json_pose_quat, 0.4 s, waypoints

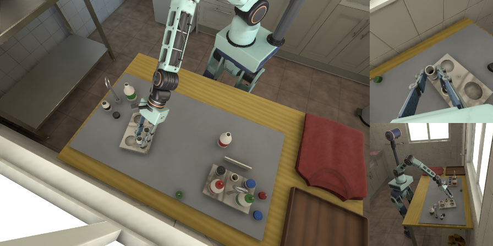R 728 42 109, 61 4 -80, 7 -100 0, 32. Base. Camera 792 343 803, -32 -29 -90, -71 71 2
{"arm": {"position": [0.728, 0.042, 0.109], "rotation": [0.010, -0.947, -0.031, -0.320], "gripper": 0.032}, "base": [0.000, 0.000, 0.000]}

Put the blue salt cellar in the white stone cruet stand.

{"arm": {"position": [0.728, 0.042, 0.090], "rotation": [0.010, -0.947, -0.030, -0.320], "gripper": 0.024}, "base": [0.001, 0.000, 0.001]}
